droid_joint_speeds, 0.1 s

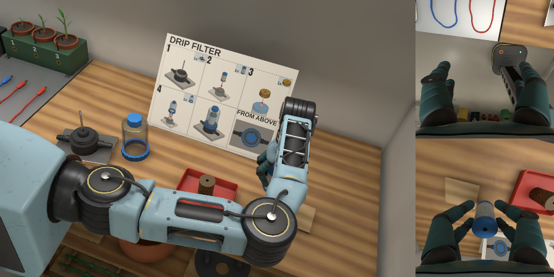R joints 87 93 -82 93 90 -94 -95, 390 -542 139, 0 -1 -100, -9 100 -1, 32, tips 18 -25 131, 19 24 131, -19 26 131, -19 -26 131. L joints 38 114 -16 137 -60 92 -53, 287 329 234, 0 0 -100, 0 -100 0, 112, tips 19 66 131, 19 -66 131, -19 -66 131, -19 66 131. Torso joints 624. Base. Camera -304 -441 896, 71 9 -69, 23 -97 11

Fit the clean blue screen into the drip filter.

[0.09, -0.18, 0.24, 0.52, 0.13, -0.31, 0.52, 0.71, 0.000, 0.000, 0.000, 0.000, 0.000, 0.000, 0.000, -0.011, -0.001, 0.000, 0.000, 0.000, 0.00, 0.00, 0.00, 0.00, 0.00, 0.00, 0.00, 0.00, 0.000, 0.000, 0.000, 0.000, 0.000, 0.000, 0.000, 0.000, 0.000, 0.000, 0.000, 0.000, 0.000, 0.000, 0.000, 0.00]
